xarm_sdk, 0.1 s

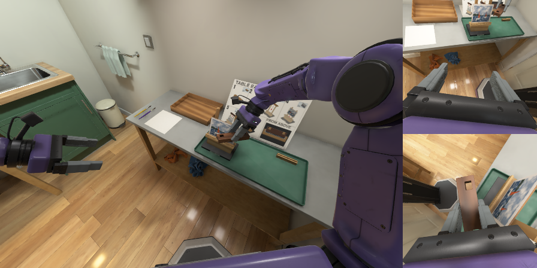R 509 -188 207, -14 49 -86, 99 8 -11, 37. L 407 296 287, 36 -67 -65, -87 -49 1, 94. Camera 130 -9 631, 68 -7 -73, -11 -99 0
right.set_servo_cartesian([508.8, -188.5, 207.0, -172.7, -29.8, 91.0])
right.set_gripper_position(336)
left.set_servo_cartesian([407.2, 295.9, 287.2, 179.0, -49.6, -60.1])
left.set_gripper_position(850)

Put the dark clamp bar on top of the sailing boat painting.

right.set_servo_cartesian([550.9, -172.2, 257.3, -169.0, -29.1, 67.5])
right.set_gripper_position(245)
left.set_servo_cartesian([407.2, 296.1, 287.2, 179.0, -49.6, -60.1])
